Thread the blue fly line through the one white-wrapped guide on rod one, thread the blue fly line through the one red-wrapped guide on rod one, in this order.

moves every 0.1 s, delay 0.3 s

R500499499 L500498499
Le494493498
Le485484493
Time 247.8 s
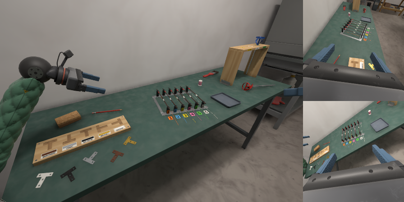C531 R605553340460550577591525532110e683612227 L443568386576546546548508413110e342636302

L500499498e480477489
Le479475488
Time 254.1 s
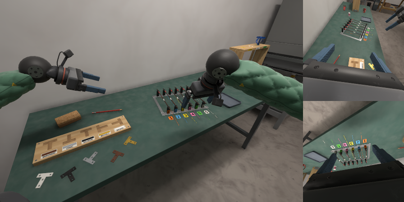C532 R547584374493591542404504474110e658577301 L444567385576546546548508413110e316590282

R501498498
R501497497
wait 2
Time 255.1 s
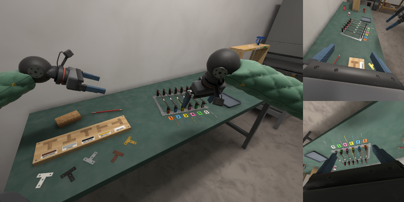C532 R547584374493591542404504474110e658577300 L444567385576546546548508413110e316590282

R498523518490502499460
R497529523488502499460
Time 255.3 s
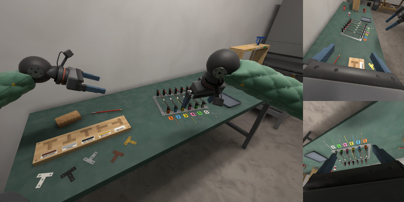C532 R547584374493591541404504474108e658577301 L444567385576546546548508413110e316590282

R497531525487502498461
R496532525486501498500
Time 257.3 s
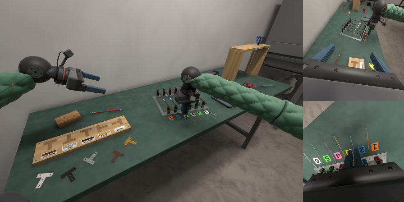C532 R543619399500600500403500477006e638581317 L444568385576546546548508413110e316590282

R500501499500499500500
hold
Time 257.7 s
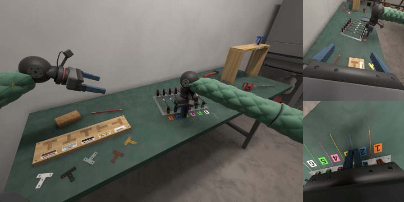C532 R543623400500600500403500477006e638584317 L444568385576546546548508413110e316590282

hold
R500501499
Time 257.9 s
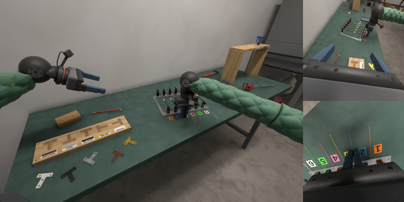C532 R543624400500600500403500476006e637584318 L444568385576546546548508413110e316590282

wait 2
R500500499501500500497
R500499499
hold
R501499499
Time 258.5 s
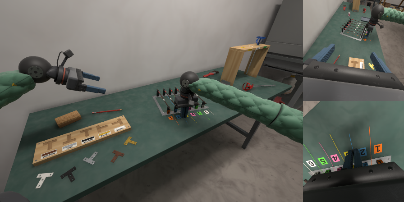C532 R543624400500600500403500476006e637584318 L444568385576546546548508413110e316590282

hold
hold
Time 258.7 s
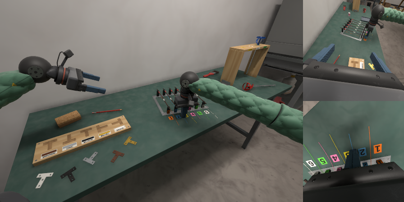C532 R543623400500600501403500476000e638584317 L444568385576546546548508413110e316590282

hold
hold
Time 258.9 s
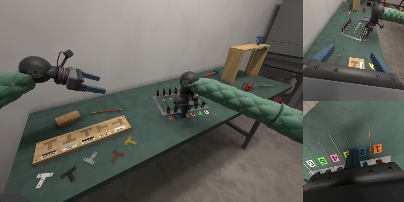C532 R543623400500600500403500476000e638584317 L444568385576546546548508413110e316590282

R501499499500500500514
hold
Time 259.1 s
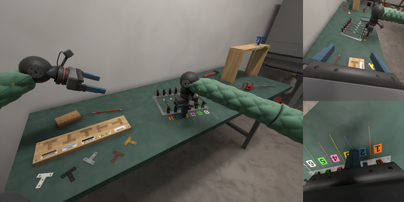C532 R543623400500600500403500476000e638584317 L444568385576546546548508413110e316590282

hold
hold
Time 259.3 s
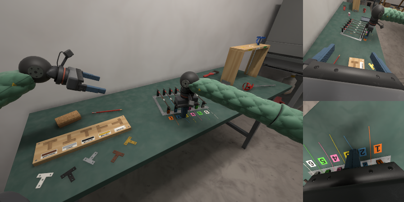C532 R543623400500600500403500476000e638584317 L444568385576546546548508413110e316590282

hold
R500497499
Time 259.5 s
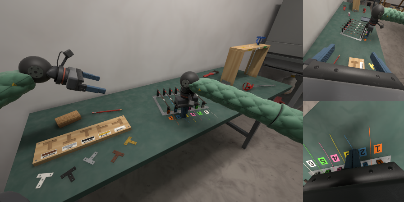C532 R543623400500600500403500476009e638584317 L444568385576546546548508413110e316590282

R500495499
R500495499
hold
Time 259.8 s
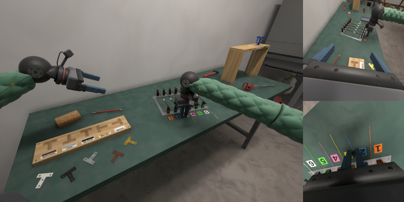C532 R543623400500600500403500476014e638584317 L444568385576546546548508413110e316590282

hold
R501498499500500500495
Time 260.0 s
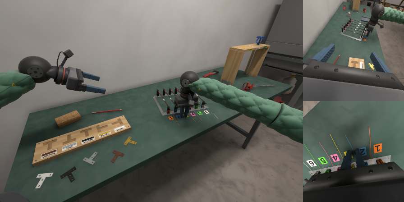C532 R543623400500600500403500476014e638583317 L444568385576546546548508413110e316590282

hold
hold
hold
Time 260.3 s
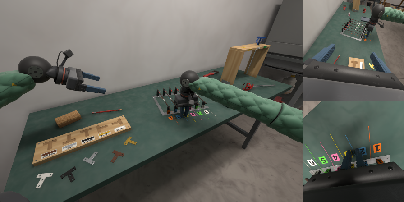C532 R543623400500600500403500476014e638583317 L444568385576546546548508413110e316590282

hold
hold
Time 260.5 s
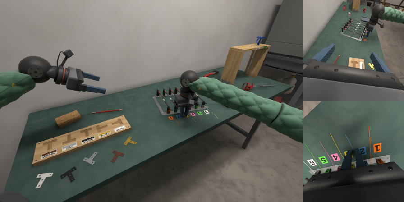C532 R543622400500600500403500476008e638583317 L444568385576546546548508413110e316590282

R500500498
R500501499
R500501499500500501500
R500501499
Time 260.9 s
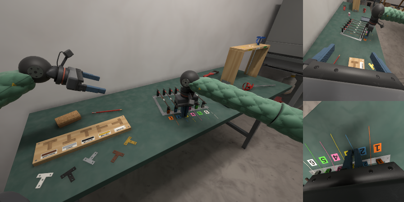C532 R543622400500600500403500476008e638583317 L444568385576546546548508413110e316590282

hold
hold
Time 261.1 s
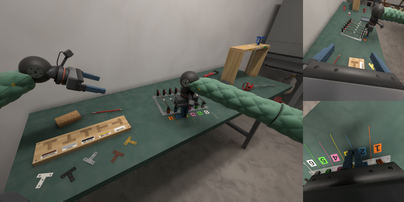C532 R543623400500600500403500476008e638583317 L444568385576546546548508413110e316590282

hold
hold
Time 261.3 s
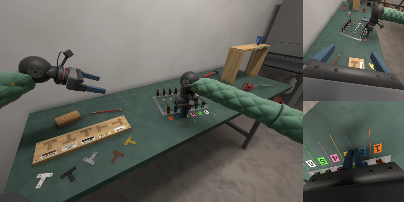C532 R543623400500600500403500476008e638584317 L444568385576546546548508413110e316590282

hold
R500500499
hold
hold
R500499499500500500505
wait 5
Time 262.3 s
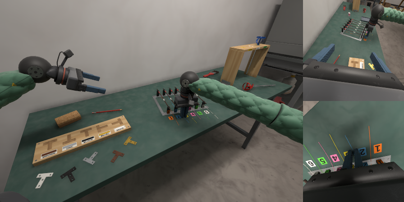C532 R543623400500600500403500476008e637584317 L444568385576546546548508413110e316590282

R500499499500500500496
hold
hold
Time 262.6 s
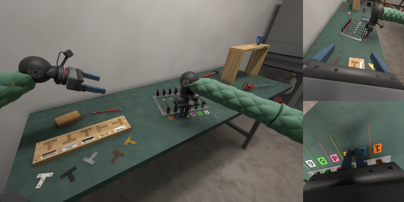C532 R543623400500600500403500476013e637584317 L444568385576546546548508413110e316590282

hold
hold
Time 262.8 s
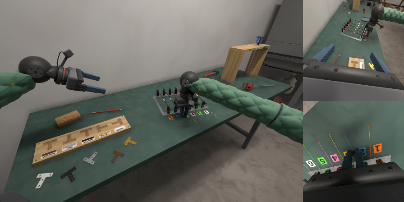C532 R543623400500600500403500476008e637584318 L444568385576546546548508413110e316590282

hold
R501499499500500500505
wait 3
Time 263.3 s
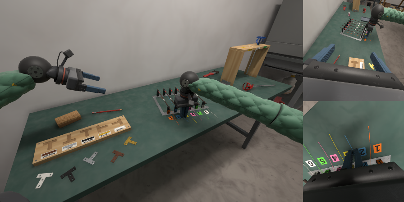C532 R543623400500600500403500476008e637584318 L444568385576546546548508413110e316590282

hold
hold
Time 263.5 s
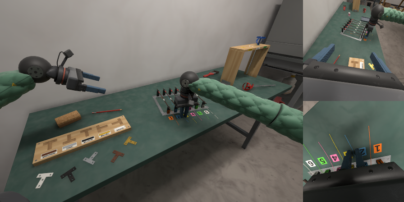C532 R543624400500600500403500476013e637584318 L444568385576546546548508413110e316590282

R500499499501500500495
hold
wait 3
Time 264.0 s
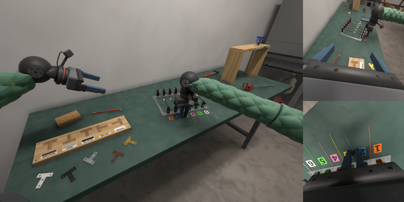C532 R543623400500600500403500476013e637584317 L444568385576546546548508413110e316590282

hold
R501499499500500500507
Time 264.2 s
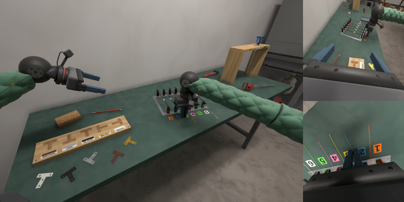C532 R543623400500600500403500476006e637584318 L444568385576546546548508413110e316590282

hold
hold
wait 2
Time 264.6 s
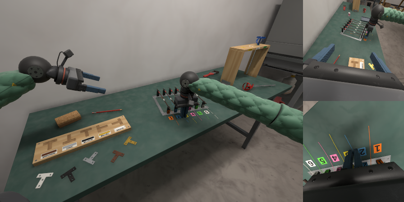C532 R543623400500600500403500476006e637584318 L444568385576546546548508413110e316590282

hold
R500499498500500500495
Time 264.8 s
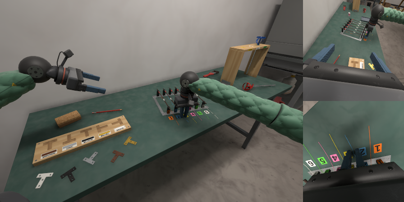C532 R543623400500600500403500476013e637584317 L444568385576546546548508413110e316590282

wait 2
R501499499
hold
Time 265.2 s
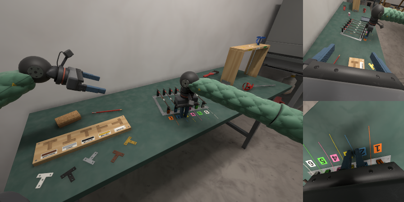C532 R543623400500600500403500476008e637584317 L444568385576546546548508413110e316590282

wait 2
R500499499500500500497
hold
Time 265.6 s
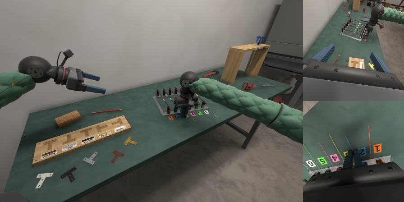C532 R543623400500600500403500476007e637584317 L444568385576546546548508413110e316590282

hold
hold
hold
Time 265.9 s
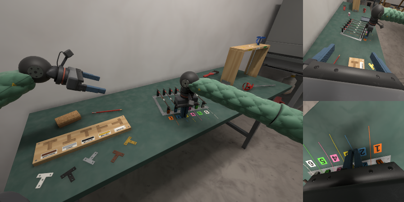C532 R543623400500600500403500476000e637584318 L444567385576546546548508413110e316590282

hold
hold
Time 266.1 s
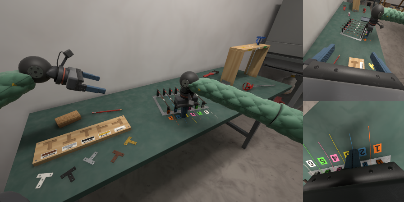C532 R543623400500600500403500476000e637584318 L444568385576546546548508413110e316590282

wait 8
R501498499 L501498499500500500460
R501496499501501501500 L502499499500500500460
R501491498502504501500 L504500501498499500460
R501485496503507501500 L507501502497499499460
R501478495505514502500 L511502505495498499466
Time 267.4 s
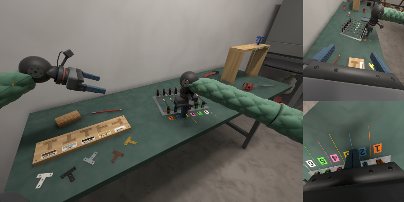C532 R543623400500600500403500476000e637584318 L444568385576546546548507413099e316590282

R502473494508520503500 L514503507493497498500
R502471492509525504500 L517504509491496498500
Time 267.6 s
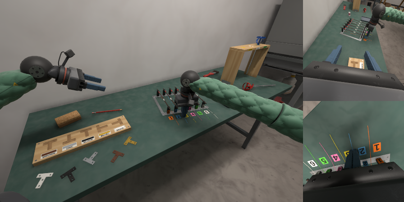C532 R543621400499600502402500480000e638583317 L445568386576547546549506413059e316589283

R502469490510529505500e510500492 L520506510489495498500
R500470489510532506500e508503493 L523507513488495498500
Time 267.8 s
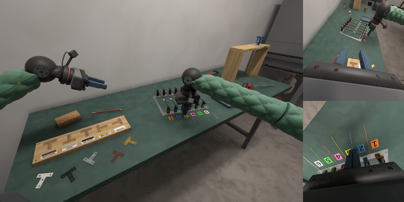C532 R543617399498600506400498492000e640582316 L448569387575548545550502414036e317587285

R497472488509533508500 L525507515487494497500
R495474488507532510500 L526508515487494497500
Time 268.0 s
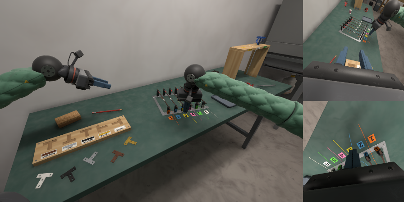C532 R543611397497599514401495511000e642581314 L451570390575550544553494415036e317583289

R493475488506532512500 L527509515486493497500
R492477488505532512500 L527509515486493497500
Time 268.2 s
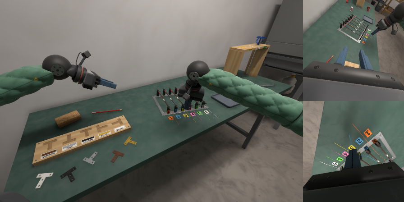C532 R543604395496598522407489534000e645581312 L456572393574552542556486418036e318576295

R491479488504532513500 L527508515487493498500
R489482490501531514500 L527508515487493498500
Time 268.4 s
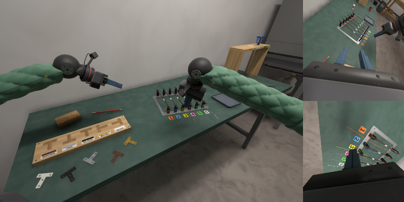C532 R542599393494596528419479555000e646581311 L462574397574555540559476423036e319569302

R488487492498530516500 L527508515486492498500
R486492496496529517500e487522506 L527508515486492498500
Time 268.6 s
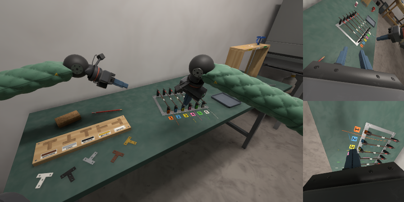C532 R540594390493594533436471571000e646582311 L468577400573557537563466430036e322562309

R485495498494528519500 L527508515486492498500
R483498500492527520500 L527509515487492498500
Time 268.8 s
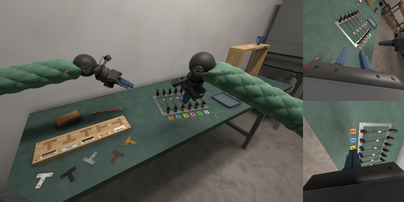C532 R537591388490593534458465584000e645584311 L473579404572560535566459437036e326555316

R483500501491527520500 L527508516487491499500
R484502502490526520500 L528508515487491499500
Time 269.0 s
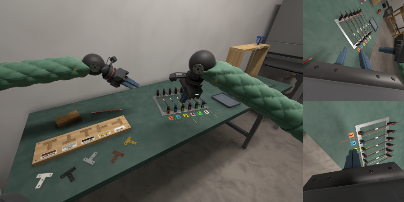C532 R534590388486593534482464591000e643588312 L479581408571562533568451446036e330547323

R487503504488525518500 L527509514487492499500e535467531
R491505508484524517500 L526510513487491499500e538464529
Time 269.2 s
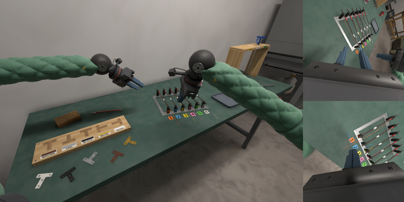C532 R530590388478592531506469595000e640593313 L485583411570565531571445456036e336541329

R493507511481522515500 L525511512487491499500
R496510513478521514500 L525514511487491500500
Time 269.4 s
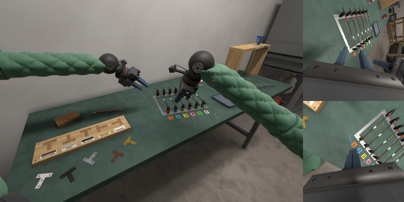C532 R527591389471591528528480594000e637598313 L491586415568567529573440466036e342535336

R498511515477520514500 L524516510488491500500
R499512516475519514500e478521505 L523518508488491500500
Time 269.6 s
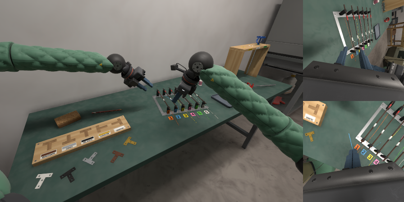C532 R525592391464591522546497589000e634603314 L496588418567569526574437477036e349527341

R499511516475519512500e476520506 L520518506488491500500
R497512516475519510500 L518517504490492500500e532489520
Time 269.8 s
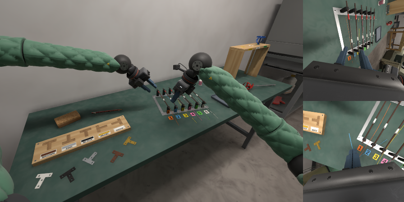C532 R524595394457590512558517579000e630607315 L501592421566572524575435489036e356522346

R496513515475518508500 L516515502491493500500e533486518
R497513513479515506500 L513511502493494500500
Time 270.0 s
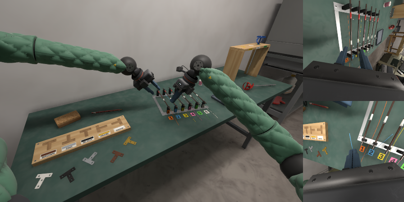C532 R524598398450586502566537566000e626611315 L506596423564574521575434500036e362519351

R497513512483512504500 L510509501495495500500
R497511509489507501500 L506507500497497500500
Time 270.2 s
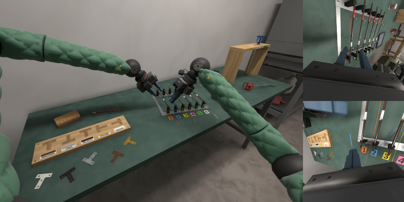C532 R523601401444582493571552547000e621615316 L509601424563575519575434509036e369516355

R497507506494504500500 L504504499498498500500
R499503504497502500500 L503501499498499500500
